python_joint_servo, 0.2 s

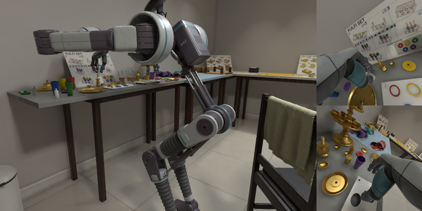R joints 142 71 -111 116 66 -111 131, 631 -494 914, 0 -2 -100, -1 -100 2, 82, tips 21 7 153, 34 108 155, 9 110 155. L joints 121 36 -82 123 52 -105 97, 681 46 952, 4 2 -100, -95 -30 -4, 9, tips 22 -44 152, 34 -72 154, 9 -76 154. Torso joints 325. Base. Camera -550 932 1047, 60 -77 -24, -79 -61 0
right.servo_j([2.478, 1.243, -1.931, 2.033, 1.147, -1.935, 2.287])
right.gripper.move(0.082)
right.move_thumb(0.021, 0.007, 0.153)
right.move_index(0.034, 0.108, 0.155)
right.move_middle(0.009, 0.110, 0.155)
left.servo_j([2.119, 0.626, -1.429, 2.149, 0.916, -1.830, 1.688])
left.gripper.move(0.009)
left.move_thumb(0.022, -0.044, 0.152)
left.move_index(0.034, -0.072, 0.154)
left.move_middle(0.009, -0.076, 0.154)
torso.move(0.325)
base.move(0.000, 0.000, 0.000)

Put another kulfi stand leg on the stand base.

right.servo_j([2.480, 1.244, -1.930, 2.035, 1.148, -1.936, 2.288])
right.move_index(0.034, 0.109, 0.155)
right.move_middle(0.009, 0.110, 0.154)
left.servo_j([2.131, 0.601, -1.504, 2.169, 0.909, -1.798, 1.763])
left.gripper.move(0.000)
left.move_thumb(0.023, -0.063, 0.146)
left.move_index(0.032, -0.062, 0.151)
left.move_middle(0.008, -0.063, 0.148)
torso.move(0.324)
